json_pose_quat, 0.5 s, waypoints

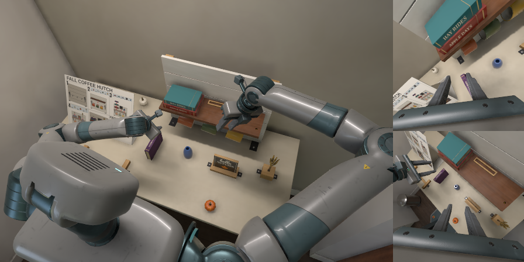R 560 -108 411, 4 35 -93, 58 -77 -27, 40. L 583 228 243, 60 13 -79, -35 -85 -40, 48. Base. Camera 13 -217 1200, 52 22 -83, 36 -93 -2
{"right": {"position": [0.560, -0.108, 0.411], "rotation": [0.166, -0.938, -0.294, -0.075], "gripper": 0.040}, "left": {"position": [0.583, 0.228, 0.243], "rotation": [0.147, -0.916, 0.236, -0.289], "gripper": 0.048}, "base": [0.000, 0.000, 0.000]}

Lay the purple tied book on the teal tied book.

{"right": {"position": [0.560, -0.107, 0.411], "rotation": [0.167, -0.939, -0.292, -0.075]}, "left": {"position": [0.577, 0.253, 0.193], "rotation": [0.021, -0.995, 0.055, -0.078]}, "base": [0.000, 0.001, 0.000]}
